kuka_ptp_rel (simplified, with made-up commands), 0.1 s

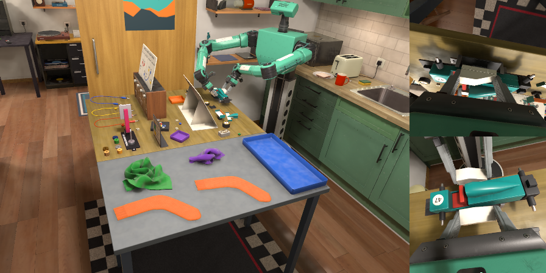R joints 75 42 -97 81 -64 92 -122, 527 -242 68, -59 25 -76, 39 92 0, 68. L joints 78 -8 -109 101 41 -79 98, 438 -206 71, 50 -20 -84, 39 92 1, 68. Torso joints 712. Base. Camera 2180 1169 954, -64 -57 -51, -69 72 6

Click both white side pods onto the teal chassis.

R: PTP_REL {A1 -0.14, A2 0.15, A3 -0.02, A4 0.51, A5 -0.09, A6 -0.27, A7 0.28}
R: GRIP(57.9)
L: GRIP(58.0)
